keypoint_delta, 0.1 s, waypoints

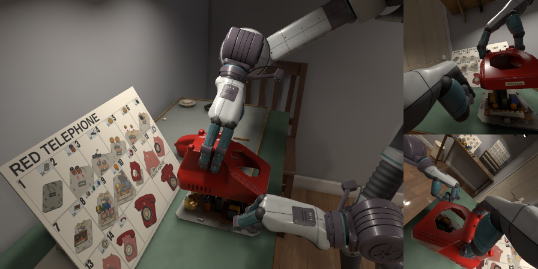R 43 345 602, -18 98 5, -30 -1 -95, 89, tips 21 4 153, 30 113 155, 6 113 155. L 93 449 474, -58 70 43, 81 57 17, 0, tips 29 -54 100, 26 -59 153, 8 -54 93. Base. Camera 503, 0 44 90, 100 -1 0

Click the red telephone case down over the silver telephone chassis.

R500517487493500484502500512t503544495i499472499m500486499 L500500500501499502501499502t500499500i499498501m500500500 B500500500
